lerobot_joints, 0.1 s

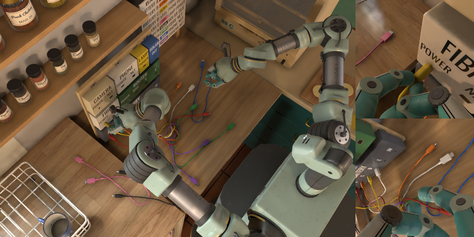R joints 116 62 -119 127 -129 56 35, 523 -238 187, 58 28 -77, -69 -33 -64, 21, tips 0 28 100, 12 7 147, -12 7 147. L joints 108 7 -126 81 -140 99 34, 665 150 165, 52 52 -68, 85 -33 40, 16, tips 0 -28 101, 7 -5 145, -10 -3 146. Torso joints 386. Base. Camera 147 435 1333, 27 -36 -89, -77 -64 2
{"right_j1.pos": 116.4, "right_j2.pos": 61.9, "right_j3.pos": -119.3, "right_j4.pos": 126.7, "right_j5.pos": -128.6, "right_j6.pos": 56.0, "right_j7.pos": 34.7, "right_grip.pos": 15, "right_thumb_x.pos": 0.0, "right_thumb_y.pos": 28.1, "right_thumb_z.pos": 100.3, "right_index_x.pos": 11.8, "right_index_y.pos": 6.7, "right_index_z.pos": 146.6, "right_middle_x.pos": -11.7, "right_middle_y.pos": 6.6, "right_middle_z.pos": 146.6, "left_j1.pos": 108.1, "left_j2.pos": 7.1, "left_j3.pos": -125.6, "left_j4.pos": 81.0, "left_j5.pos": -140.1, "left_j6.pos": 99.2, "left_j7.pos": 34.2, "left_grip.pos": 11, "left_thumb_x.pos": 0.0, "left_thumb_y.pos": -28.1, "left_thumb_z.pos": 101.0, "left_index_x.pos": 7.3, "left_index_y.pos": -5.1, "left_index_z.pos": 145.1, "left_middle_x.pos": -10.1, "left_middle_y.pos": -2.9, "left_middle_z.pos": 145.7, "t1.pos": 385.7, "forward.pos": 0.0, "left.pos": 0.0, "turn_left.pos": 0.0}

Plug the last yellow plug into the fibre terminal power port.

{"right_j1.pos": 116.5, "right_j2.pos": 62.1, "right_j3.pos": -119.2, "right_j4.pos": 126.9, "right_j5.pos": -128.7, "right_j6.pos": 56.1, "right_j7.pos": 34.8, "right_grip.pos": 15, "right_thumb_x.pos": 0.0, "right_thumb_y.pos": 27.9, "right_thumb_z.pos": 100.1, "right_index_x.pos": 11.7, "right_index_y.pos": 6.8, "right_index_z.pos": 146.7, "right_middle_x.pos": -12.4, "right_middle_y.pos": 5.9, "right_middle_z.pos": 146.6, "left_j1.pos": 108.3, "left_j2.pos": 7.2, "left_j3.pos": -125.7, "left_j4.pos": 81.6, "left_j5.pos": -140.2, "left_j6.pos": 99.4, "left_j7.pos": 34.6, "left_grip.pos": 0, "left_thumb_x.pos": 0.0, "left_thumb_y.pos": -28.0, "left_thumb_z.pos": 100.5, "left_index_x.pos": -5.2, "left_index_y.pos": -1.7, "left_index_z.pos": 138.1, "left_middle_x.pos": 1.6, "left_middle_y.pos": -0.5, "left_middle_z.pos": 140.3, "t1.pos": 385.7, "forward.pos": -0.1, "left.pos": 0.0, "turn_left.pos": 0.0}
